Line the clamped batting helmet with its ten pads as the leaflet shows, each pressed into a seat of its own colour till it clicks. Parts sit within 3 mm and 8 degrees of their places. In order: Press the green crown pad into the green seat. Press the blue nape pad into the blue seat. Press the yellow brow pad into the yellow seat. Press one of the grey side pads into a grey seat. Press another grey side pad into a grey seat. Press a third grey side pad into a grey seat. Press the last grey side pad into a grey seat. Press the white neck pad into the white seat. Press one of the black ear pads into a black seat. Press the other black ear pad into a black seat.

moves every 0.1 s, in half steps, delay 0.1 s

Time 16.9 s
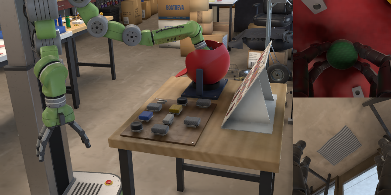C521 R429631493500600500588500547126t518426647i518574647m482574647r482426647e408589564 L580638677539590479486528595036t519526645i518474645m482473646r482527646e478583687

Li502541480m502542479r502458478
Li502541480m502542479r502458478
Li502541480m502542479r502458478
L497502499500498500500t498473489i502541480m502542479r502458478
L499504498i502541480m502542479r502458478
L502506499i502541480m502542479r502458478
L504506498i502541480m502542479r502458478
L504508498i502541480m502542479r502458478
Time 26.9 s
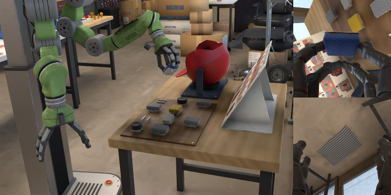C521 R429631492500600500588500547126t518426647i518574647m482574647r482426647e408590564 L526607625535575444456566561051t518532646i518465646m482495640r482505639e436591679

L539448590464464517500
L537452591464464517500
L535456592465462516500
L535466592465462516500
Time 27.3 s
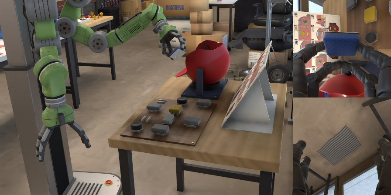C521 R429631492500600500588500547126t518426647i518574647m482574647r482426647e408590564 L534596644542563435434571526051t518532646i518465646m482495640r482505639e437588684

L534472591465462514500
L535480583465462514500
L537490578465462514500
L540502572464460512500
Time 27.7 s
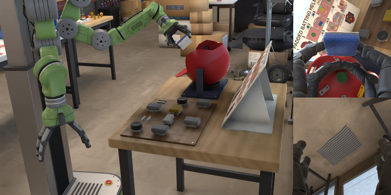C521 R429631493500600500588500547126t518426647i518574647m482574647r482426647e408590564 L543590663554551433424564487051t518532646i518465646m482495640r482505639e439587688

L543514565464460512500
L547526554465460514500
L550538544465460514500
L556550529465460511500
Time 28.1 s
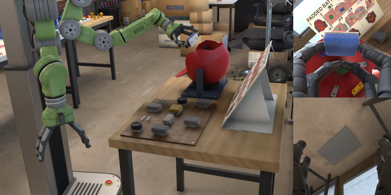C521 R429631493500600500588500547126t518426647i518574647m482574647r482426647e408590564 L554594676568540439427546449051t518532646i518465646m482495640r482505639e440588691

L561560517465460511500
L566570506465460514500
L570576495466460513500
L567576485470462511500
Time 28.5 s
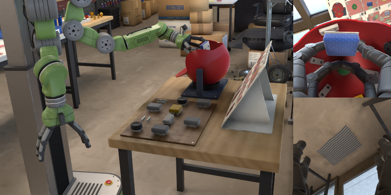C521 R429631493500600500588500547126t518426647i518574647m482574647r482426647e408590564 L569607680580533450443520421051t518532646i518465646m482495640r482505639e443592691

L559572478473468510500
L543554479481476508500
L527536483488484504500
L512518489494490501500
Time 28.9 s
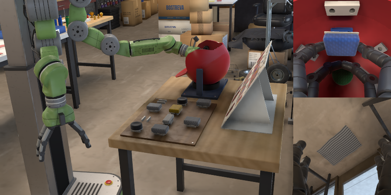C521 R429631493500600500588500547126t518426647i518574647m482574647r482426647e408590564 L581621677587531462460501408051t518532646i518465646m482495640r482505639e449594689

hold
hold
hold
hold
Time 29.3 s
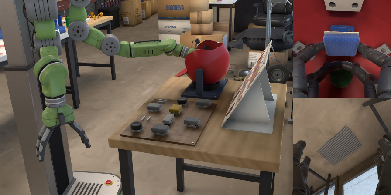C521 R429631493500600500588500547126t518426647i518574647m482574647r482426647e408590564 L582622676588531464463499407051t518532646i518465646m482495640r482505639e450594689

hold
L512498493503500501500
L525496487
L526496489502498499500
L519498492
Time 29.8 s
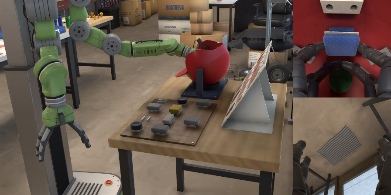C521 R429631493500600500588500547126t518426647i518574647m482574647r482426647e408590564 L585622674588531465463500407051t518532646i518465646m482495640r482505639e453593688

L509496495
hold
hold
hold
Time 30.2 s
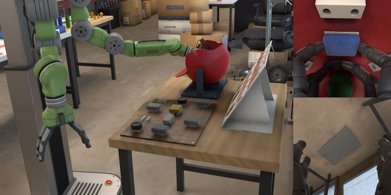C521 R429631493500600500588500547126t518426647i518574647m482574647r482426647e408590564 L587622673589531466464501407051t518532646i518465646m482495640r482505639e455592688

L499498503
hold
L499498503
hold
hold
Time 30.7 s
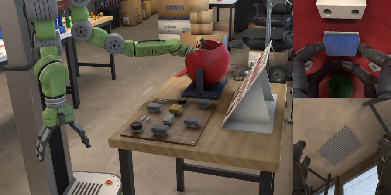C521 R429631493500600500588500547126t518426647i518574647m482574647r482426647e408590564 L588622673589531466464501407051t518532646i518465646m482495640r482505639e456592688

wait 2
L500500500
L504498498
L505498497
L508498498
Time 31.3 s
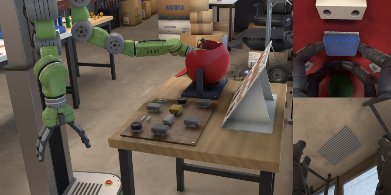C521 R429631493500600500588500547126t518426647i518574647m482574647r482426647e408590564 L588622673589531466464501407051t518532646i518465646m482495640r482505639e456592688

L510496497
L510496497
L515496494
L519496492
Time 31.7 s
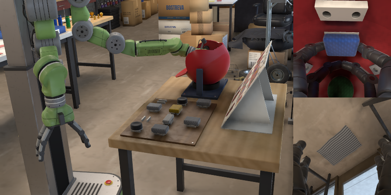C521 R429631493500600500588500547126t518426647i518574647m482574647r482426647e408590564 L589622673589531466464501407051t518532646i518465646m482495640r482505639e458592688

L521494493
L521494493
L521496493
L521496493501500502500
L520496494
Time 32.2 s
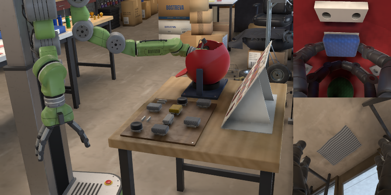C521 R428630493500600500588500547126t518426647i518574647m482574647r482426647e408590564 L590622672589531466464501407051t518531646i518465646m482495640r482505639e459592688

L508498498
L496498502
L495498503
L494500501
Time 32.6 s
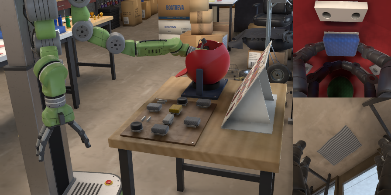C521 R429631493500600500589500547126t518426647i518574647m482574647r482426647e408590564 L589622673589531466464501407051t518531646i518464646m482495640r482505639e457592688

L494498501
hold
hold
L496500502t500473491i500541486m500514492r500487493
L498500501t500490498i500515498m500505498r500495498
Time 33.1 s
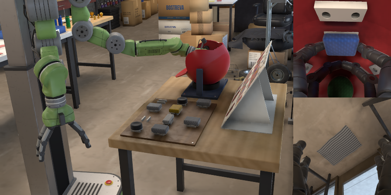C521 R429631493500600500589500547126t518426647i518574647m482574647r482426647e408590564 L589622673589532466464501407051t519531646i518464647m482495640r482505639e457592688

Lt500501500i500500501m500499500r500501500
L498498501t500501500i500499500m500499500
Lt500501500i500499500m500499500r500501500
L495498503t500501500i500498500m500498500r500502500
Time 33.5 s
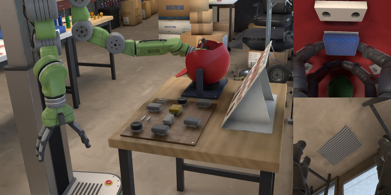C521 R429631493500600500588500547126t518426647i518574647m482574647r482426647e408590564 L589622673589532466464501407055t519533646i518462647m482493640r482507640e457592688

L481496508t500505500i500495500m500492502r500509502
L465490514t500510500i500491499m500478505r500523505
L444476523507504496500t500508500i500494499m500474505r500526506
Re500498500 L431460527517508493500t499500500i500501499m500482503r500519504e437514501
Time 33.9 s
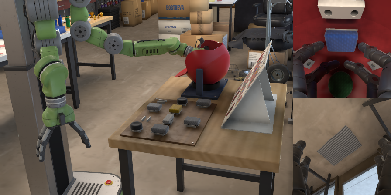C521 R429631493500600500588500547126t518426647i518574647m482574647r482426647e408590564 L585621674588532466464501407065t519538646i518458647m482485642r482515642e453592688

L429436524529516491500t500502500i500498500m500485502r500515502
L438414515541524487500t500505500i500495500m500487501r500513501
L453406505546528485500t500504500i500496500
L465410494548528484500i500499500
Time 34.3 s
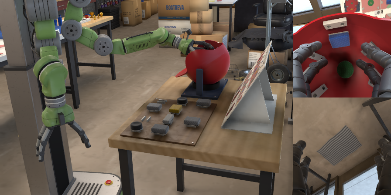C521 R429631493500600500588500547126t518426647i518574647m482574647r482426647e408589564 L571608679587533463455523414074t518543647i518454647m482462647r482538646e440593688

L473418483546530485500t500499500i500503500
L477424474546532485500i500504500
L480432466545534483500i500503500
L480440458543534484500
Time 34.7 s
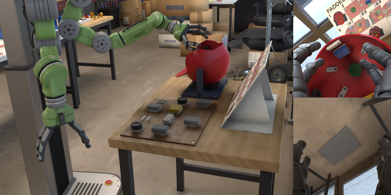C521 R429631493500600500588500547126t518426647i518574647m482574647r482426647e408590564 L564590675582537457443555439075t518545647i518454647m482456646r482544647e440589688

L479452452543534484500
L478464446543534484500
L478476441543534482500
L477488435541534483500
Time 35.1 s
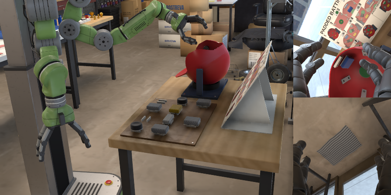C521 R429631493500600500588500547126t518426647i518574647m482574647r482426647e408590564 L560580664576543451441577477073t518544647i518455647m482456646r482544647e443587687

L473500431542534485500
L470512430542534485500
L466524427542534485500
L463536427542534485500
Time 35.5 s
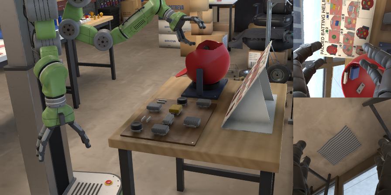C521 R429631493500600500588500547126t518426647i518574647m482574647r482426647e408590564 L554580649569550447451585518073t518544647i518455647m482456646r482544647e443586684

L462546427543534484500
L460552428543534484500
L457558432542532485500
L455564436542532485500
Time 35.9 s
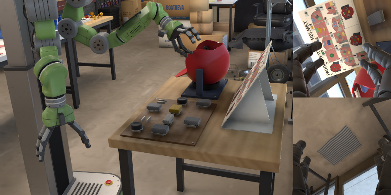C521 R429631492500600500588500547126t518426647i518574647m482574647r482426647e408590564 L546591632562560449471578556073t518544647i518455647m482456646r482544647e440589680

L454570438543532484500
L453574441544532486500
L452574444544530486500
L452574451544530486500
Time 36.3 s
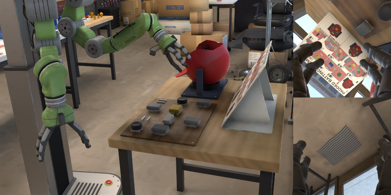C521 R429631492500600500588500547126t518426647i518574647m482574647r482426647e408590564 L536606618558568456496556583073t518544647i518455647m482456646r482544647e435593677

L452574455545530487500
L453574459544530488500
L457572466542528489500
L464564474537526489500
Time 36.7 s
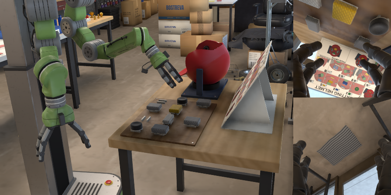C521 R429631492500600500588500547126t518426647i518574647m482574647r482426647e408590564 L526623608557576468521524595073t518544647i518455647m482456646r482544647e432597675

L474550484528522492500
L485538492519514497500
L492520497508506498500
L496504502502502499500
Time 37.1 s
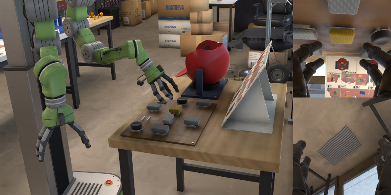C521 R429631492500600500588500547126t518426647i518574647m482574647r482426647e408590564 L520635604557579477537501593073t518544647i518455647m482456646r482544647e431599674

hold
hold
L515510494
L529522487498500501500t500497500i500503500m500503500r500497500
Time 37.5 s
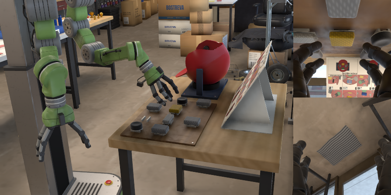C521 R429631492500600500588500547126t518426647i518574647m482574647r482426647e408590564 L520636604557579477538500593073t518544647i518455647m482456646r482544647e431599674

L534528487t500495500i500505500m500505500r500496500
L532528488t500499500i500502500m500502500r500498500
L520526494t500491500i500514499m500514499r500486499
L506520499t500498500i500502500m500501500r500498500
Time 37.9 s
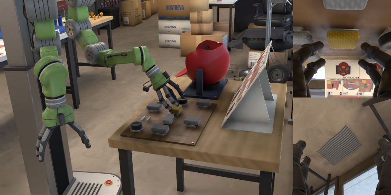C521 R429631492500600500588500547126t518426647i518574647m482574647r482426647e408590564 L527642601557579477538500593067t518541647i518459647m482459646r482541647e436599669

L499512503t500492499i500511499m500511499r500489499
L498502501500500500500t500503500i500496500m500495500r500505500
hold
Lt500501500i500499500m500502500r500498500
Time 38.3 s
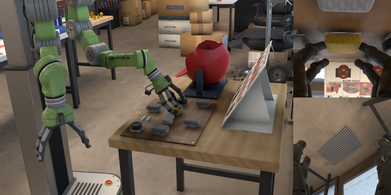C521 R429631493500600500588500547126t518426647i518574647m482574647r482426647e408590564 L528645600557579477538500593056t518537646i518465646m482467646r482533646e437599669

Lt500499500i500500501m500511500r500489500
Lt500499500
Lt500501500m500511500r500489500
Lt500486498i500519496m500514496r500486496
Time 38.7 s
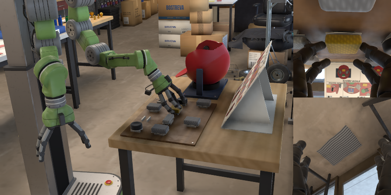C521 R429631492500600500588500547126t518426647i518574647m482574647r482426647e408589564 L528645600557579477538500593060t518538646i518463647m482471646r482529646e437599669

Lt500498500i500503499m500501500r500499500
Lt500498500i500504499m500501500r500498500
Lt500486497i500521495m500515495r500484495
Lt500473492i500538486m500533484r500467484
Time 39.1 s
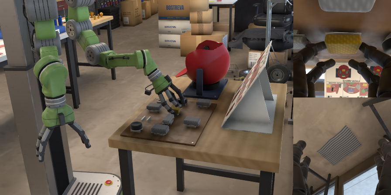C521 R429631492500600500588500547126t518426647i518574647m482574647r482426647e408590564 L528645600557579477538500593055t518537647i518465646m482478645r482522646e437599669

Lt500466488i500545480m500538478r500463478
Lm500524486r500477486
Lt500465488i500547479m500524487r500476486
hold
Lt500466488
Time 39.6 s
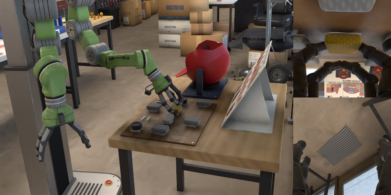C521 R429631492500600500588500547126t518426647i518574647m482574647r482426647e408589564 L528645600557579477538500593051t518534646i518467646m482495640r482505640e437599669

hold
L499496503
L498478505
L498458513501500502500
L497446538502500508500
L496444565504500512500
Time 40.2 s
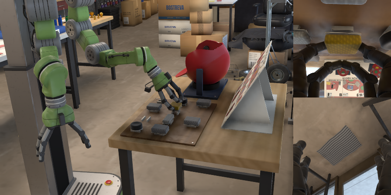C521 R429631492500600500588500547126t518426647i518574647m482574647r482426647e408589564 L528640601557579477538500593051t518534646i518467646m482495641r482505641e437599669

L496442582507500512500
L494446591507498514500
L493450594506498515500
L494454596506500515500
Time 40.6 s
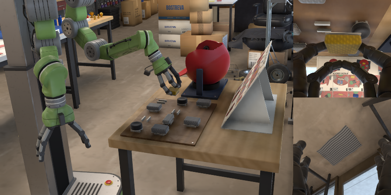C521 R429631493500600500588500547126t518426647i518574647m482574647r482426647e408589564 L526629618549585480537500593051t518534646i518467646m482495641r482505641e435595674

L497456597507500514500
L497456597507500514500
L499456598506500515500
L503458600506500515500
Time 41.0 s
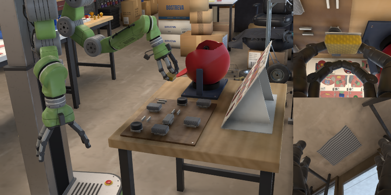C521 R429631492500600500588500547126t518426647i518574647m482574647r482426647e408589564 L525619638540590483538500593051t518534646i518467646m482495641r482505641e435591678

L508460600505500513500
L512462600505500513500
L520466598506500515500e544468515
L531470597506502515500e559468517
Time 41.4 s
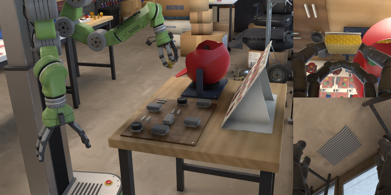C521 R429631492500600500588500547126t518426647i518574647m482574647r482426647e408589564 L527610659531594486538501592051t518534646i518467646m482495641r482505641e439584681

L546480591504502516500
L560492584504500516500
L573510565506500515500
L583528546507500514500
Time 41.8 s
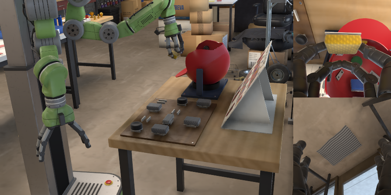C521 R429631493500600500588500547126t518426647i518574647m482574647r482426647e408589564 L537606679519597488539504592051t518534646i518467646m482495641r482505641e454576685

L584546526508500511500
L579560508509498509500
L569568493508498507500
L559568487507498505500
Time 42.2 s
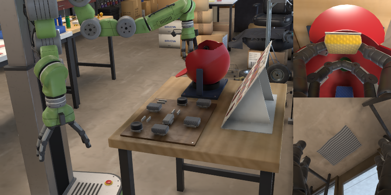C521 R429631493500600500588500547126t518426647i518574647m482574647r482426647e408589564 L554616686507599493539504592051t518534646i518467646m482495641r482505641e474572687

L543556487508498503500
L526540489507498501500
L510522493
hold
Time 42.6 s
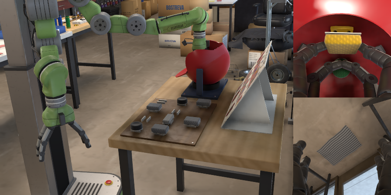C521 R429631493500600500588500547126t518426647i518574647m482574647r482426647e408589564 L564628684502600498537501593051t518534646i518467646m482495641r482505641e486569685

hold
hold
hold
hold
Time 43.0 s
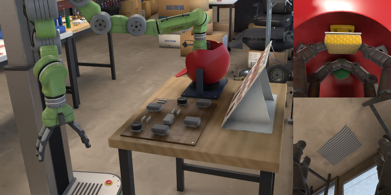C521 R429631493500600500588500547126t518426647i518574647m482574647r482426647e408589564 L565629683503600499537500593051t518534646i518467646m482495641r482505641e485570684

L500500500
L499500498
hold
hold
hold
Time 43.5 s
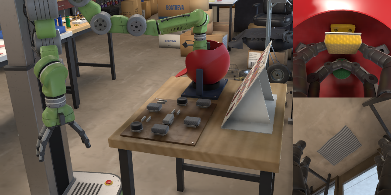C521 R429631493500600500588500547126t518426647i518574647m482574647r482426647e408589564 L565630683503600499537500593051t518534646i518467646m482495641r482505641e485570684

L496516502
L496530502
L493528504
L491518505
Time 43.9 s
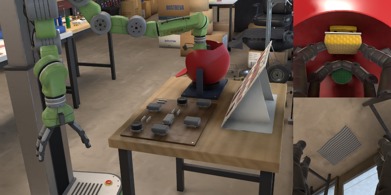C521 R429631493500600500588500547126t518426647i518574647m482574647r482426647e408589564 L565634683503600499537500593051t518534646i518467646m482495641r482505641e485572684

L491510505
hold
hold
hold
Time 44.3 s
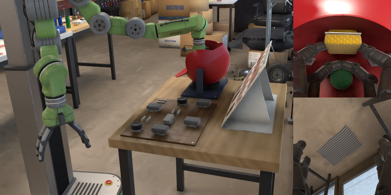C521 R429631493500600500588500547126t518426647i518574647m482574647r482426647e408589564 L563636683503600499537500593051t518534646i518467646m482495641r482505641e484574684

L497500499
hold
L496502500
L495504503
L493508504
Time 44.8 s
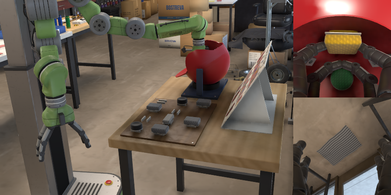C521 R429631493500600500588500547126t518426647i518574647m482574647r482426647e408589564 L563636683503600499537500593051t518534646i518467646m482495641r482505641e484574684

L491510505
L490510503
L488512504
L487516505501500502500
